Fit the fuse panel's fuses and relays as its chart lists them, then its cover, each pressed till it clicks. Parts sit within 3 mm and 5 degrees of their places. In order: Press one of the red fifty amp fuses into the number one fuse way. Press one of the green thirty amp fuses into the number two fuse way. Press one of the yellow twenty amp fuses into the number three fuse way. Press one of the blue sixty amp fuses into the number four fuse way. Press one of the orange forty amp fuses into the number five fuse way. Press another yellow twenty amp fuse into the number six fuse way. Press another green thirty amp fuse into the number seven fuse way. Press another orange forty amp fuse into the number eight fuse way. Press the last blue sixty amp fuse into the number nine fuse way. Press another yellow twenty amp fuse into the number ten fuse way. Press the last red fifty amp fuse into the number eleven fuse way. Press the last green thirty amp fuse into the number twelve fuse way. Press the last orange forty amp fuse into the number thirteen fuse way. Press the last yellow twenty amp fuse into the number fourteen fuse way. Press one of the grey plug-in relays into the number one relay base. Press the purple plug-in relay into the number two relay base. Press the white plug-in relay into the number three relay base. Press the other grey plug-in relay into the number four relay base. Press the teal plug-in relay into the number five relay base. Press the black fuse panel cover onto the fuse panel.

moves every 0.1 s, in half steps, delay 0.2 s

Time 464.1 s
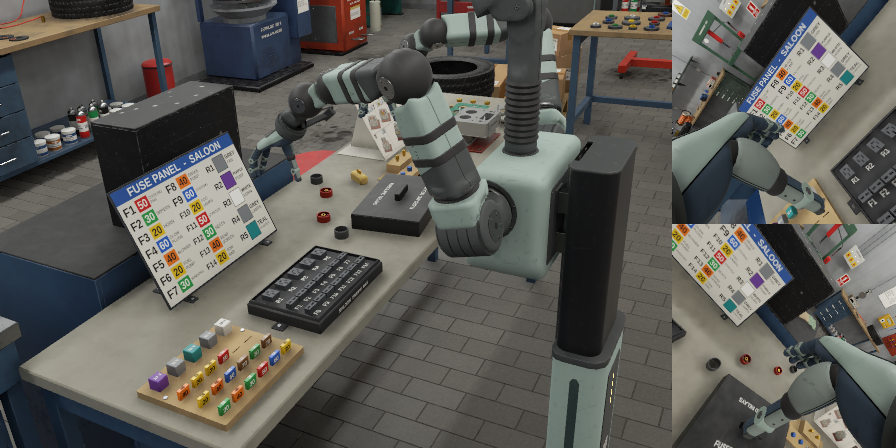C527 R519650700500600500414500552081t513490603i518589604m503590605r489590602e609594677 L460651613500600500586500449080t513510603i518411604m503411605r489410602e526584545

hold
hold
hold
hold
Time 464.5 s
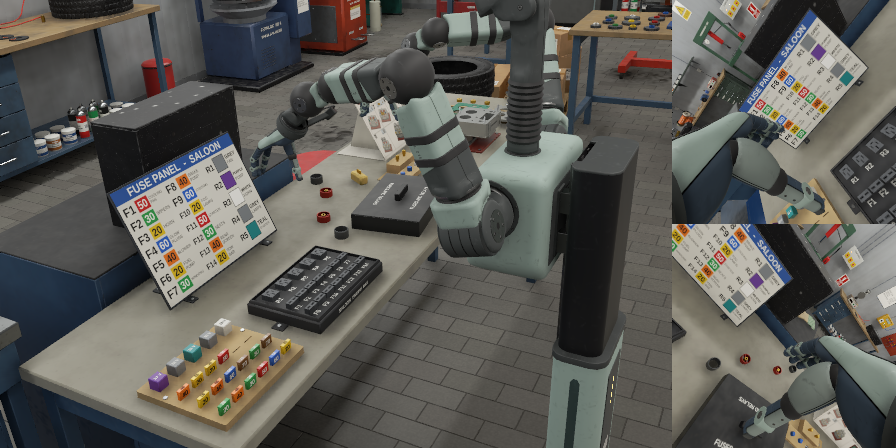C527 R519650699500600500414500551081t513490603i518589604m503590605r489590602e609594677 L461650613500600500586500449080t513510603i518411604m503411605r489410602e526584546

hold
hold
hold
L500500498i501500500r500513501
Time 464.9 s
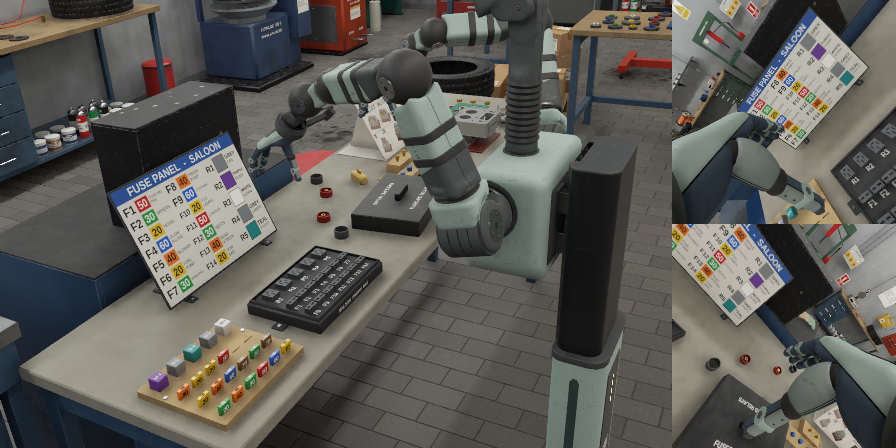C527 R519650699500600500414500551081t513490603i518589604m503590605r489590602e609594677 L461651613500600500586500449080t513510603i518411604m503411605r489410602e526584546

Li502500500m501500500r500537494
Lm502500500r502553471
Lr502541456
hold
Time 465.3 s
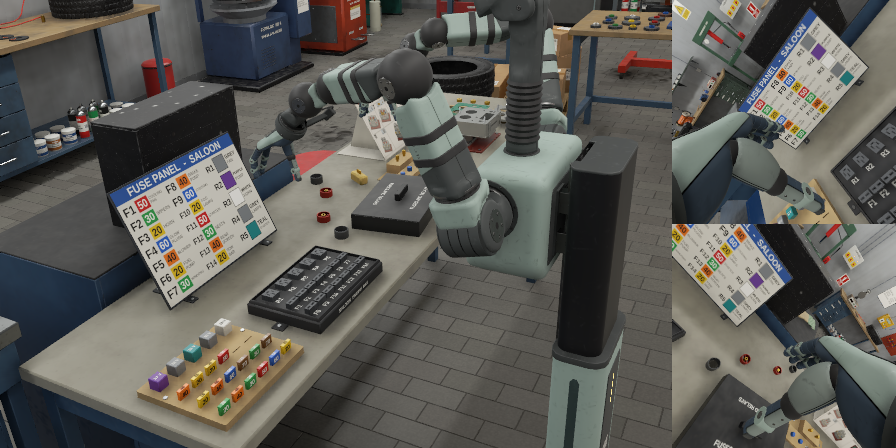C527 R519650699500600500414500551081t513490603i518589604m503590605r489590602e609594677 L461651613500600500586500449080t513510603i519411604m504411605r489426603e525584546

hold
Lr500501494
Lt500499500i500504501m500501500r500500496
R502504502500494500500 L493508484t500496501i500507501m500504500
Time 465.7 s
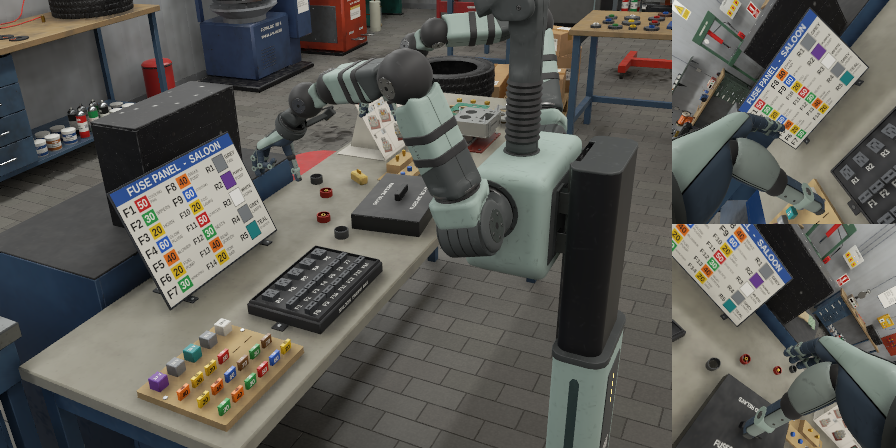C527 R519650699500600500414500551081t513490603i518589604m503590605r489590602e609594677 L461651613500600500586500449080t513511603i520411604m505411605r491466561e525584546

R506508508500486500500e507518522 L484518469t500493501i500510501m500508500
R511514515500476500500e514532537 L473530450t500490501i500510500m500510500
R513518521500470500500e518536539 L462540434t500489500i500510500m500511500
R513522523500466500500 L458548426t500489500i500510500m500511500
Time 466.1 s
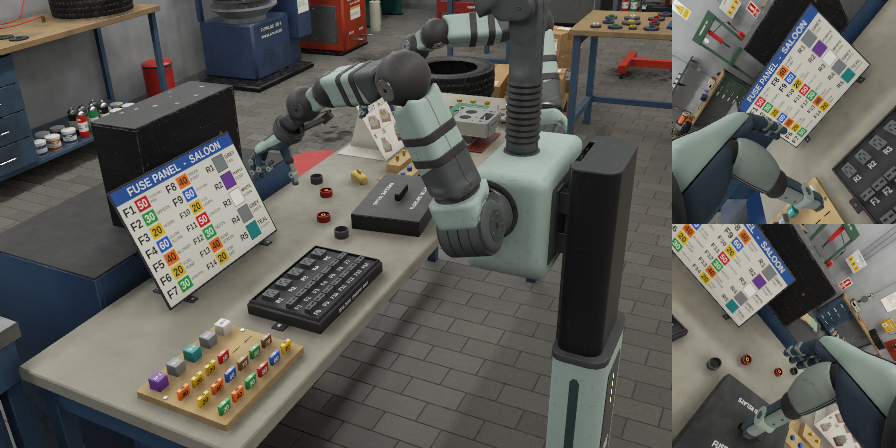C527 R519651700500600500412500547081t513490603i518589604m503590605r489590602e610595679 L459653610500600500586500449078t513507604i520418606m505414605r491466556e524584544

R513522521500466500500 L455548423t500489500i500511500m500511500
R513522521500466502500 L455548423t500489500i500511500m500511500
R513520521500464502500 L455548423t500488500i500510500m500511500
R515520523500464500500 L457550424t500490500i500505500m500507500
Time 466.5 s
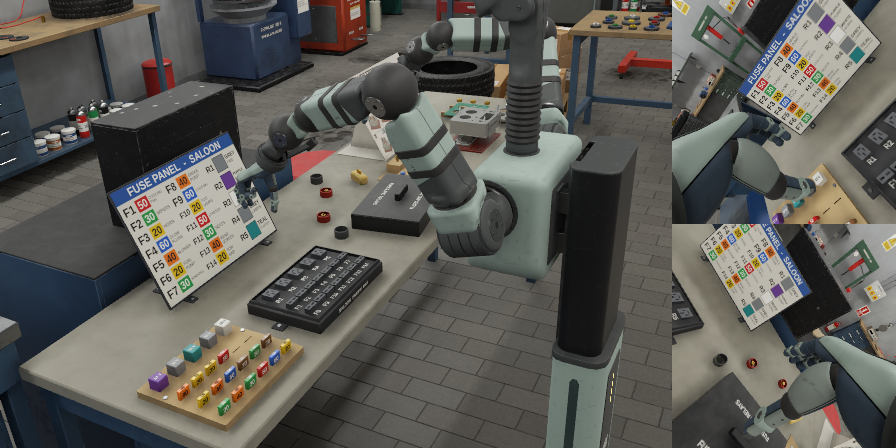C527 R522656706500600500403500525081t513490603i518589604m503590605r489590602e614602686 L450663596500600500586500449051t513494604i520431606m505428605r491466556e518587535

R516522525502466500500 L457552424t500497500i500503500m500505500
R514522525502466500500 L458556430t500497500m500504500
R513522523500466500500 L462564434t500492498i500506499m500505499r500500499
R513522523500466500500 L467574444t499500500i500501500m500501500
